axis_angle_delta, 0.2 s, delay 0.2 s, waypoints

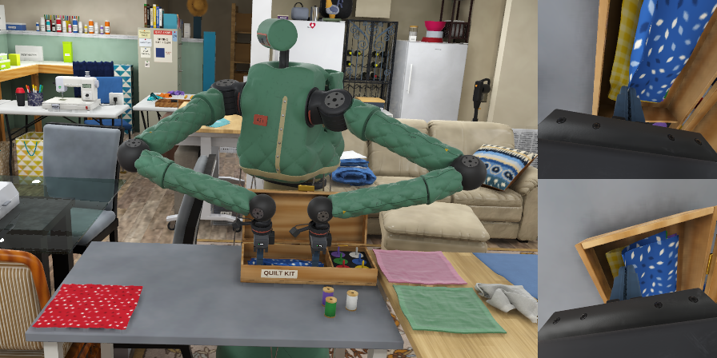R 533 161 59, -16 -8 -98, -88 -44 18, 2. L 448 329 58, -16 -9 -98, -88 -45 18, 2. Base. Camera 2055 880 836, -87 -40 -28, -43 90 5

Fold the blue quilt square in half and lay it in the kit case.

right position: 0.5 0.2 -0.4; rotation: 0.45 -0.89 0.02 1.3; gripper: 0.2
left position: 0.5 0.3 -0.3; rotation: 0.56 -0.83 0.00 1.5; gripper: 0.1
base: 0.0 0.0 0.0
